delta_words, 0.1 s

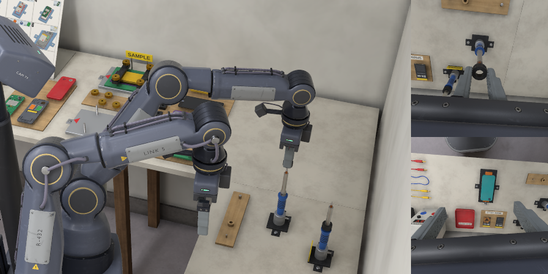R 42 1017 1019, 0 100 0, 12 0 99, 110. L 260 1143 1334, 0 100 0, 26 0 96, 24. Base. Camera 2181, 2 63 78, 100 -4 0

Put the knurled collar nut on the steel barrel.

R right 0 L left 1 down 10 tipaway 0 close 24 B500500500
